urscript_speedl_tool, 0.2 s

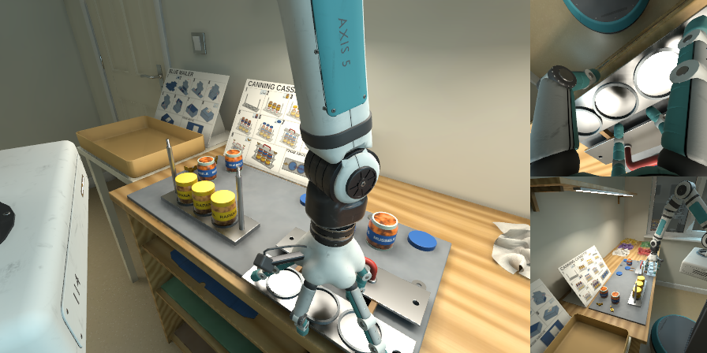R 91 402 293, 0 100 0, 63 0 78, 96, tips 0 -55 146, 112 -36 130, 33 45 147, -33 46 147, -113 -37 129. Base. Camera 1252, 0 48 88, 100 1 0

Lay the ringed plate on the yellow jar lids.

speedl(in_tool([0.000, 0.000, 0.000, 0.00, 0.00, 0.00]), a=5)
rq_move(128)
set_thumb([0.000, 0.032, 0.001])
set_index([0.005, -0.002, -0.006])
set_middle([-0.012, -0.014, 0.000])
set_ring([0.010, -0.015, 0.000])
set_little([-0.007, -0.002, -0.008])
set_base([0.000, 0.000, 0.00])
